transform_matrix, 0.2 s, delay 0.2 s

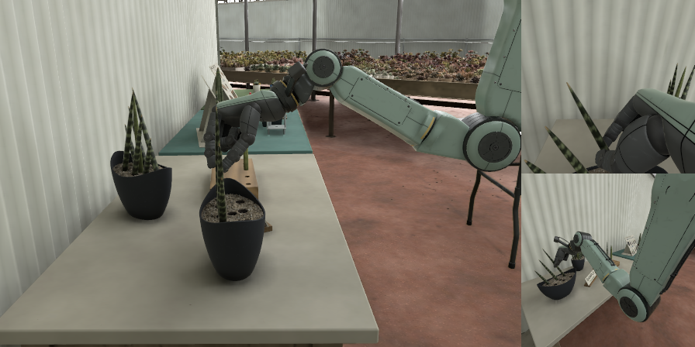R 637 161 217, 23 52 -82, 97 -15 17, 0, tips 21 43 148, 23 66 150, 8 54 76, -14 52 68. Base. Camera 360 927 437, 24 -93 -29, -97 -24 -2
matrix: 0.039 0.973 0.227 0.637 0.839 -0.155 0.522 0.161 0.543 0.170 -0.822 0.217; gripper: 0.000; thumb: 0.021 0.043 0.148; index: 0.023 0.066 0.150; middle: 0.008 0.054 0.076; ring: -0.014 0.052 0.068
base: 0.000 0.000 0.000

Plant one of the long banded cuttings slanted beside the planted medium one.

matrix: 0.040 0.973 0.227 0.639 0.840 -0.156 0.520 0.157 0.541 0.170 -0.823 0.204; thumb: 0.022 0.053 0.145; index: 0.024 0.056 0.146; middle: 0.008 0.054 0.075
